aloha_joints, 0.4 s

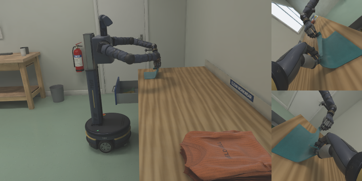R joints 74 37 -82 81 124 -50 -69, 577 -56 909, 10 30 -95, -3 95 30, 0, tips 16 43 123, 21 57 125, 4 55 124, -13 52 121, -28 53 109. L joints 82 50 -94 79 140 -51 -84, 589 171 917, 16 -29 -94, -3 95 -30, 3, tips 15 -40 123, 21 -59 125, 4 -56 124, -12 -53 122, -28 -55 109. Torso joints 664. Base. Camera 479 -2319 1490, -5 94 -34, 100 4 -4
[1.430, 0.869, -1.638, 1.387, 2.446, -0.892, -1.473, 0.03, 0.015, -0.040, 0.123, 0.021, -0.059, 0.125, 0.004, -0.056, 0.124, -0.012, -0.053, 0.122, -0.028, -0.055, 0.109, 1.284, 0.654, -1.429, 1.408, 2.162, -0.874, -1.210, 0.00, 0.016, 0.043, 0.123, 0.021, 0.057, 0.125, 0.004, 0.055, 0.124, -0.013, 0.052, 0.121, -0.028, 0.053, 0.109, 0.664, 0.000, 0.000, 0.000]

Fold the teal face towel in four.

[1.458, 0.977, -1.714, 1.624, 2.369, -0.693, -1.438, 0.00, 0.015, -0.044, 0.122, 0.020, -0.054, 0.124, 0.004, -0.056, 0.124, -0.012, -0.053, 0.122, -0.028, -0.056, 0.109, 1.285, 0.739, -1.475, 1.581, 2.038, -0.734, -1.136, 0.00, 0.017, 0.056, 0.118, 0.021, 0.049, 0.122, 0.004, 0.053, 0.123, -0.013, 0.052, 0.121, -0.028, 0.054, 0.109, 0.663, 0.000, 0.000, 0.000]
